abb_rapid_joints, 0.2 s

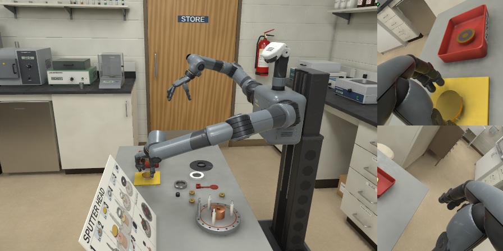R joints 72 101 -50 110 -88 71 -147, 521 -272 290, 0 -1 -100, 100 0 0, 96, tips 17 -13 122, 29 106 123, 6 107 125, -18 107 121. L joints 81 51 -101 57 -37 39 125, 702 142 44, 0 -2 -100, -62 78 -2, 62, tips 17 -7 124, 27 -86 125, 6 -86 125, -13 -41 66. Torso joints 556. Base. Camera 636 1342 681, -10 -94 -33, -99 10 2
T_ROB_R: MoveAbsJ [72.4,100.8,-50.3,110.5,-88.3,71.3,-147.2], vmax, fine, tool0;
T_ROB_R: g_MoveTo 96.0;
T_ROB_R: Set_thumb [16.8,-12.7,121.9];
T_ROB_R: Set_index [29.1,106.0,123.5];
T_ROB_R: Set_middle [5.6,107.0,124.6];
T_ROB_R: Set_ring [-18.0,106.8,121.1];
T_ROB_L: MoveAbsJ [80.8,51.0,-100.6,57.4,-36.9,38.8,124.9], vmax, fine, tool0;
T_ROB_L: g_MoveTo 62.0;
T_ROB_L: Set_thumb [16.8,-7.5,123.6];
T_ROB_L: Set_index [27.1,-86.0,124.7];
T_ROB_L: Set_middle [5.6,-86.1,124.8];
T_ROB_L: Set_ring [-13.1,-40.5,66.2];
Set_torso [555.9];
Set_base [0.0,0.0,0.0];

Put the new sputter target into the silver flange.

T_ROB_L: MoveAbsJ [79.4,50.2,-100.3,56.7,-36.7,37.8,123.9], vmax, fine, tool0;
T_ROB_L: g_MoveTo 62.4;
T_ROB_L: Set_thumb [16.9,-7.1,123.5];
T_ROB_L: Set_index [27.3,-85.8,124.7];
T_ROB_L: Set_middle [5.6,-86.3,124.9];
T_ROB_L: Set_ring [-13.3,-40.5,65.9];
